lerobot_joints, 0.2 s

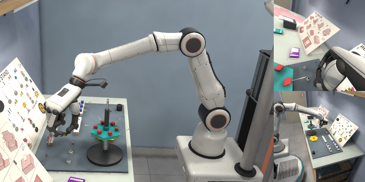R joints 0 20 91 27 56 -79, 693 137 96, -3 11 -99, 73 68 6, 5, tips 24 46 155, 26 82 157, 9 62 94, -14 59 84, -30 58 76. Torso joints 334. Base. Camera 543 1111 721, -11 -91 -40, -99 8 9
{"j1.pos": -0.2, "j2.pos": 20.4, "j3.pos": 91.4, "j4.pos": 27.4, "j5.pos": 55.7, "j6.pos": -79.3, "grip.pos": 4, "thumb_x.pos": 24.2, "thumb_y.pos": 45.9, "thumb_z.pos": 154.8, "index_x.pos": 25.5, "index_y.pos": 82.3, "index_z.pos": 156.5, "middle_x.pos": 9.3, "middle_y.pos": 62.5, "middle_z.pos": 94.0, "ring_x.pos": -14.1, "ring_y.pos": 59.0, "ring_z.pos": 83.9, "little_x.pos": -30.3, "little_y.pos": 57.7, "little_z.pos": 75.8, "t1.pos": 333.9, "forward.pos": 0.0, "left.pos": 0.0, "turn_left.pos": 0.0}

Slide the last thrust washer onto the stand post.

{"j1.pos": -2.6, "j2.pos": 14.9, "j3.pos": 91.3, "j4.pos": 19.5, "j5.pos": 50.6, "j6.pos": -58.1, "grip.pos": 0, "thumb_x.pos": 25.1, "thumb_y.pos": 49.5, "thumb_z.pos": 153.2, "index_x.pos": 26.0, "index_y.pos": 79.6, "index_z.pos": 155.3, "middle_x.pos": 9.2, "middle_y.pos": 62.7, "middle_z.pos": 94.3, "ring_x.pos": -14.1, "ring_y.pos": 60.0, "ring_z.pos": 82.8, "little_x.pos": -29.6, "little_y.pos": 57.5, "little_z.pos": 75.9, "t1.pos": 333.9, "forward.pos": 0.0, "left.pos": 0.2, "turn_left.pos": 0.0}
